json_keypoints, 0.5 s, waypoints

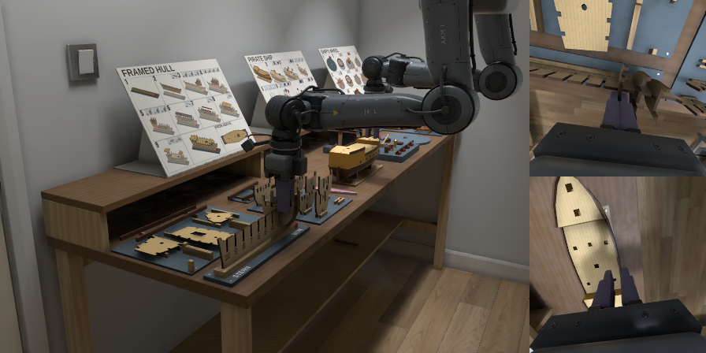R 302 -271 942, 0 1 -100, -100 1 0, 16. L 293 334 890, 0 0 -100, -2 -100 0, 4. Base. Camera -215 1296 1277, 48 -83 -28, -86 -50 -1
{"right": {"points": [301.8, -271.7, 1062.3, 319.7, -271.2, 942.3, 283.6, -270.9, 942.3]}, "left": {"points": [293.5, 333.7, 1009.8, 292.9, 322.0, 889.8, 293.3, 346.4, 889.9]}, "base": [0.0, 0.0, 0.000]}

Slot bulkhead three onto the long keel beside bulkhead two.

{"right": {"points": [301.8, -271.8, 1062.4, 319.7, -271.2, 942.3, 283.7, -271.0, 942.4]}, "left": {"points": [293.3, 333.2, 997.6, 292.9, 323.9, 877.6, 293.2, 344.2, 877.7]}, "base": [0.0, 0.1, 0.000]}
